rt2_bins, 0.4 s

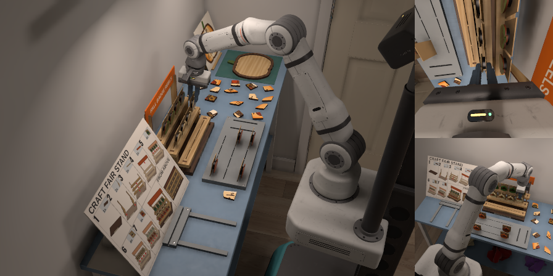R 640 -140 954, 8 0 -100, 99 13 8, 12. Camera 1 1181 2010, 31 -69 -65, -92 -40 -1

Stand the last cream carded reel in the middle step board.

0 130 128 125 128 128 128 255
